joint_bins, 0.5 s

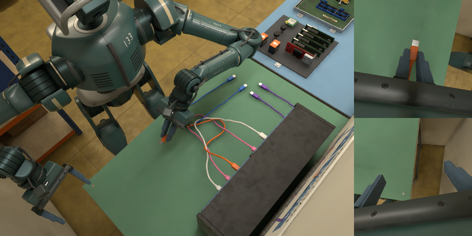R joints 139 98 -121 134 -89 77 -167, 372 -328 1032, 47 22 -85, 44 -90 0, 110. L joints 69 40 -71 130 77 -70 8, 349 5 965, 11 -57 -82, -98 -20 0, 13. Torso joints 370. Base. Camera 737 -155 1807, -43 23 -87, 60 79 -9

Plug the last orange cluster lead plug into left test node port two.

128 128 128 128 128 128 128 255 140 159 148 150 122 109 195 0 128 128 128 128
